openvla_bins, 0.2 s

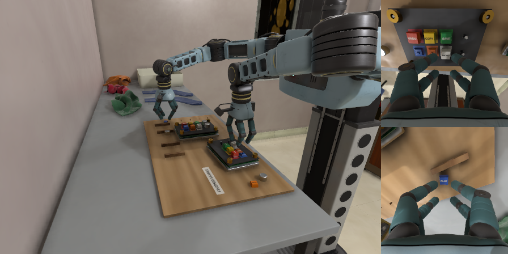R -114 -55 1046, 2 89 45, -99 -5 14, 22, tips 19 -19 131, 19 19 131, -19 19 131, -19 -19 131. L 168 39 756, 6 91 41, -34 -37 87, 24, tips 19 20 131, 19 -20 131, -19 -19 131, -19 20 131. Base. Camera 403, 0 -92 -39

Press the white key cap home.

128 128 128 128 128 128 51 128 128 128 128 128 128 128 128 128 128 128 128 131 129 120 128 128 128 55 128 128 128 128 128 128 128 128 128 128 128 128 128 128 128
